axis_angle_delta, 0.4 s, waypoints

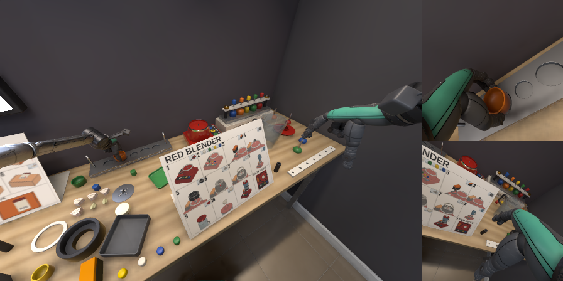R 380 -293 330, 0 0 -100, 97 26 0, 96, tips 15 -12 123, 23 106 124, 6 106 125, -10 40 66, -21 39 60. L 631 478 51, 1 -1 -100, -86 -51 -1, 47, tips 15 -15 124, 24 -78 125, 6 -77 125, -10 -43 56, -22 -42 51. Base. Head 0 36. Camera 110 0 571, 78 0 -63, 0 -100 0

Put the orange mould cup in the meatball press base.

right position: 0.0 0.0 -0.1; thumb: 0.0 0.0 0.0; index: 0.0 0.0 0.0; middle: 0.0 0.0 0.0; ring: 0.0 0.0 0.0; little: 0.0 0.0 0.0
left position: -0.1 0.0 -0.5; gripper: 3.3; thumb: 0.1 -1.2 -0.1; index: -0.1 0.5 0.0; middle: 0.0 0.6 -0.1; ring: 0.0 0.0 0.0; little: 0.1 0.1 0.1
base: 0.0 0.0 0.0
head: -0.2 -0.2
